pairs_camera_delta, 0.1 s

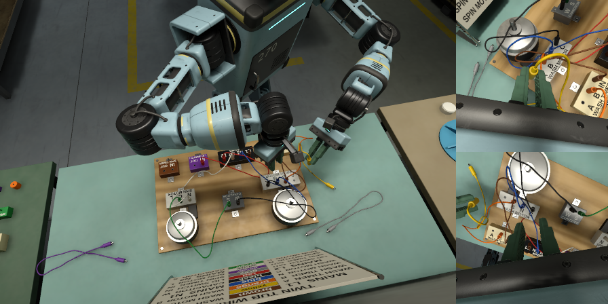R 134 31 752, 15 56 81, -71 64 -31, 23. L 268 22 848, -45 80 39, -52 -59 61, 11. Base. Camera 916, -5 -48 -88

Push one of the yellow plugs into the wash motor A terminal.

R: position x=+0 y=+0 z=+0 | L: position x=-27 y=+1 z=+24 rotation rx=+5.9 ry=-11.1 rz=+0.0 grip=-11
